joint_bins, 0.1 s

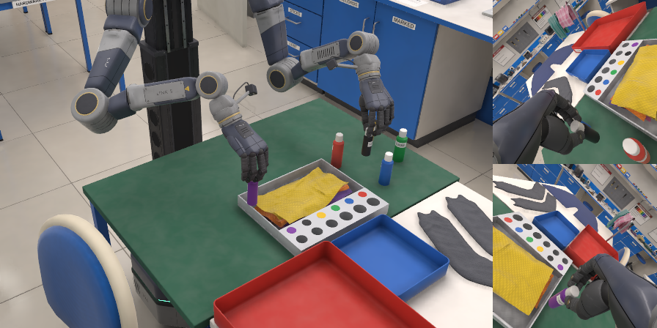R joints 47 53 -83 102 27 -71 42, 537 -135 154, 9 0 -100, 98 15 9, 14, tips 15 29 124, 21 58 126, 4 59 125, -13 52 122, -28 54 109. L joints 15 26 2 94 24 -85 -32, 551 247 149, 9 -4 -100, -93 36 -9, 13, tips 15 -32 124, 21 -60 126, 4 -60 125, -13 -54 122, -28 -56 109. Torso joints 635. Base. Camera 1423 -799 958, -66 48 -57, 58 81 0

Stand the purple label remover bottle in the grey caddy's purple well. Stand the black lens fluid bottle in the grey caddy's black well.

119 132 133 116 131 132 127 1 128 130 127 128 127 127 128 128 128 128 128 128 128 128 128 124 128 126 128 124 132 134 0 128 128 128 128 128 128 128 128 128 128 128 128 128 128 128 128 128 128 128
